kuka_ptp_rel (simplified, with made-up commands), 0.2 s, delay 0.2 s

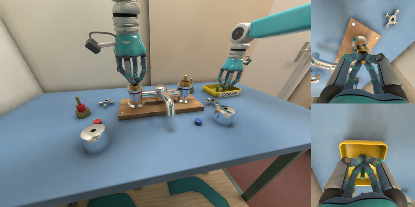R joints 70 57 -71 53 91 -81 -132, 574 -455 36, -1 -1 -100, -78 62 0, 6, tips 0 -11 123, 8 0 123, 0 8 123, -11 0 122. L joints 121 15 -121 76 -52 50 138, 502 -16 114, 16 -3 -99, 28 96 2, 6, tips 0 10 122, 10 0 123, 0 -9 123, -10 0 122. Torso joints 445. Base. Camera 166 -18 213, 85 -17 -50, -20 -98 0

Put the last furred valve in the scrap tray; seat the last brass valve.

R: PTP_REL {A1 0.43, A2 0.66, A3 0.21, A4 0.95, A5 0.05, A6 -0.67, A7 0.45}
R: GRIP(14.3)
R: SET_thumb({thumb_x 0.0, thumb_y -3.0, thumb_z -0.5})
R: SET_index({index_x 2.9, index_y 0.0, index_z -0.5})
R: SET_middle({middle_x 0.0, middle_y 2.8, middle_z -0.6})
R: SET_ring({ring_x -2.9, ring_y 0.0, ring_z -0.5})
L: PTP_REL {A1 0.28, A2 0.23, A3 0.03, A4 0.41, A5 0.01, A6 -0.03, A7 0.14}
L: GRIP(14.3)
L: SET_thumb({thumb_x 0.0, thumb_y 3.0, thumb_z -0.4})
L: SET_index({index_x 2.9, index_y 0.0, index_z -0.4})
L: SET_middle({middle_x 0.0, middle_y -2.8, middle_z -0.5})
L: SET_ring({ring_x -3.0, ring_y 0.0, ring_z -0.4})
